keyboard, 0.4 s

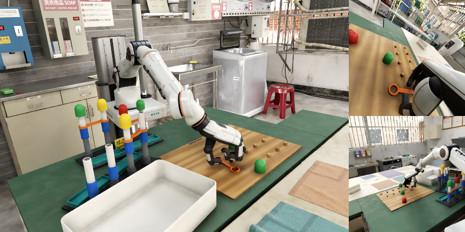R 159 483 790, 7 100 1, 99 -7 12, 11, tips 24 44 154, 25 90 156, 9 62 105, -14 58 94, -30 55 85. Base. Camera 1317, -2 34 94, 100 6 0

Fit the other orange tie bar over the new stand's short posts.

> f7 x5 thumb 0 5 0 index 0 -5 0
